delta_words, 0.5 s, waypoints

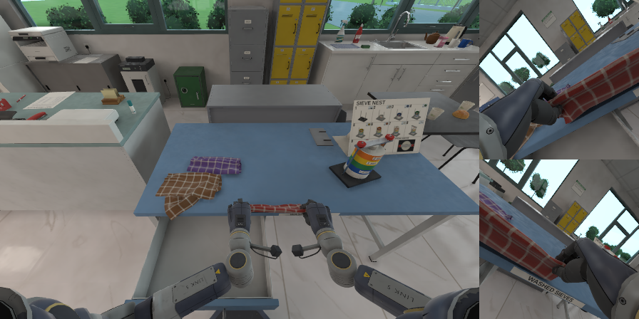R 247 607 343, 0 80 60, 0 -60 80, 0, tips 16 42 125, 23 56 127, 2 55 126, -12 47 122, -28 49 110. L 15 607 343, 0 80 61, 0 61 -80, 0, tips 12 -50 119, 18 -61 126, 2 -59 125, -12 -53 122, -27 -55 109. Base. Head 0 44. Camera 1478, 0 70 72, 100 0 0

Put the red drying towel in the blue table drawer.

R left 63 up 26 near 34 tipnear 8t504539478i496473487m502487493r500501500l500500500 L left 62 up 27 near 32 tipnear 8t508477486i502524491m503510495r500500500l500500500 B500500500
